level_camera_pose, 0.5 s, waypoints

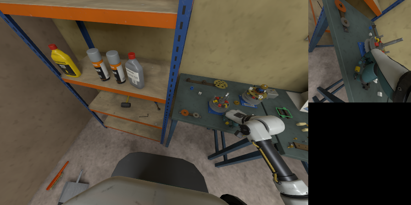R 450 585 292, 24 97 9, -39 1 92, 21, tips 15 22 125, 15 72 126, 6 44 74, -10 40 66, -21 39 59. Base. Head 9 51. Camera 604, -1 79 61, 100 1 0
R613646323524597509461501592021t500500500i500500500m500500500r500500500l500500500 B500500500 E500500

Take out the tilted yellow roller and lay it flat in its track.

R613646323524597509461501592011t500507500i500493500
